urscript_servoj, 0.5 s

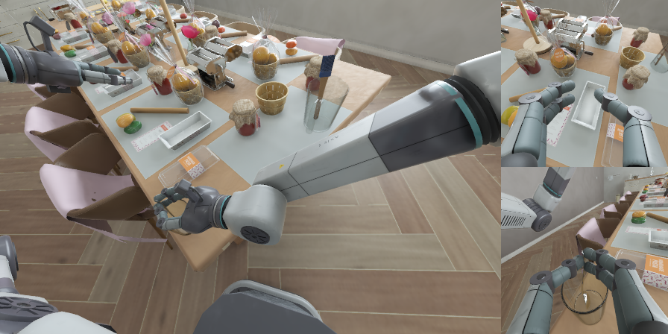R joints 138 0 -126 116 -55 -28 -100, 349 283 875, -2 97 -26, 100 0 -9, 0, tips 0 -8 144, 12 6 146, -12 5 146. L joints 16 64 44 111 -97 79 -99, 598 481 1010, 79 -21 -57, -26 -97 0, 28, tips 0 23 145, 12 -22 147, -12 -22 147. Torso joints 89. Camera 273 26 1211, 51 22 -83, 25 -96 -9
servoj([2.4169, -0.0038, -2.1951, 2.0164, -0.9658, -0.4964, -1.7415]) # right
rq_move(255) # right
set_thumb([0.000, -0.008, 0.144]) # right
set_index([0.012, 0.006, 0.146]) # right
set_middle([-0.012, 0.005, 0.146]) # right
servoj([0.2836, 1.1150, 0.7698, 1.9340, -1.6865, 1.3754, -1.7315]) # left
rq_move(199) # left
set_thumb([0.000, 0.023, 0.145]) # left
set_index([0.012, -0.022, 0.147]) # left
set_middle([-0.012, -0.022, 0.147]) # left
set_torso([0.089])

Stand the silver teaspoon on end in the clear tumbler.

servoj([2.4143, -0.0061, -2.1969, 2.0148, -0.9655, -0.4975, -1.7424]) # right
set_middle([-0.012, 0.006, 0.146]) # right
